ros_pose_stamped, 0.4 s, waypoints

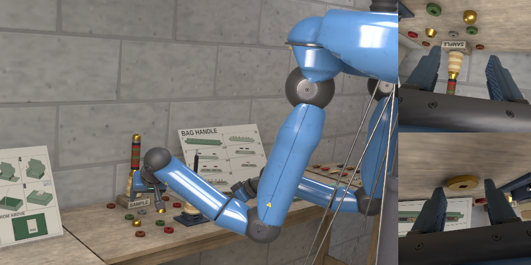R 529 -44 21, 68 24 -69, -34 94 0, 54. L 553 300 129, 62 -36 -69, 50 87 0, 63. Base. Camera -514 1198 622, 68 -71 -20, -71 -70 8
right_pose: {position: {x: 0.5289, y: -0.0443, z: 0.0215}, orientation: {x: -0.159, y: 0.906, z: 0.066, w: 0.386}}
right_gripper: {position: 0.0535}
left_pose: {position: {x: 0.5532, y: 0.2995, z: 0.1290}, orientation: {x: 0.239, y: 0.889, z: -0.099, w: 0.378}}
left_gripper: {position: 0.0633}
base: {forward: 0.0000, left: 0.0000, turn_left: 0.000}

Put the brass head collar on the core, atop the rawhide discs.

right_pose: {position: {x: 0.5292, y: -0.0441, z: 0.0211}, orientation: {x: -0.159, y: 0.906, z: 0.067, w: 0.386}}
right_gripper: {position: 0.0372}
base: {forward: 0.0000, left: 0.0001, turn_left: 0.000}
